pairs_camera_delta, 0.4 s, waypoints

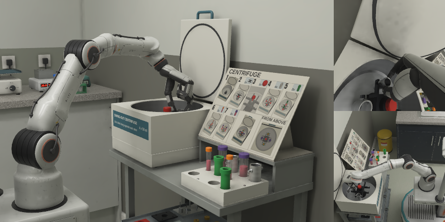R 57 -10 1891, 1 100 5, 100 -2 10, 17, tips 21 41 176, 22 94 178, 9 64 89, -15 61 80, -31 60 72. Base. Camera 531, 0 -98 -19

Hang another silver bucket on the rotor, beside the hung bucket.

position x=+0 y=+18 z=+3 rotation rx=+0.2 ry=+0.1 rz=-0.1 grip=-15 thumb thumb_x=+0 thumb_y=+10 thumb_z=-2 index index_x=+2 index_y=-11 index_z=-3 middle middle_x=+0 middle_y=+0 middle_z=+0 ring ring_x=+0 ring_y=+0 ring_z=+0 little little_x=+1 little_y=+0 little_z=+0 | base forward=+0 left=+0 turn_left=+0.0
